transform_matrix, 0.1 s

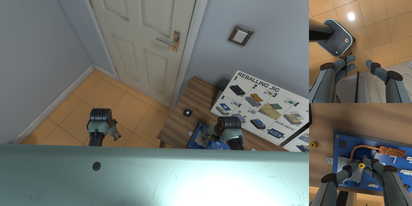R 305 -307 51, 0 0 -100, -29 -96 0, 14, tips 0 -16 145, 12 13 146, -12 16 147. L 306 231 82, -3 3 -100, 77 64 -1, 24, tips 0 21 145, 12 -20 147, -12 -20 146. Base. Camera 113 1 872, 44 1 -90, 3 -100 0
right matrix: 0.958 -0.288 0.001 0.305 -0.288 -0.958 0.004 -0.307 -0.001 -0.004 -1.000 0.051; gripper: 0.014; thumb: 0.000 -0.016 0.145; index: 0.012 0.013 0.146; middle: -0.012 0.016 0.147
left matrix: -0.643 0.765 -0.033 0.306 0.765 0.644 0.026 0.231 0.042 -0.008 -0.999 0.082; gripper: 0.024; thumb: 0.000 0.021 0.145; index: 0.012 -0.020 0.147; middle: -0.012 -0.020 0.146
base: 0.000 0.000 0.000

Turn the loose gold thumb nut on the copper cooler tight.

right matrix: 0.977 0.211 -0.003 0.304 0.211 -0.977 0.003 -0.307 -0.002 -0.004 -1.000 0.052; gripper: 0.015; thumb: 0.000 -0.017 0.145; index: 0.012 0.015 0.146
left matrix: -0.643 0.765 -0.033 0.307 0.765 0.644 0.026 0.231 0.041 -0.008 -0.999 0.082; middle: -0.012 -0.020 0.147
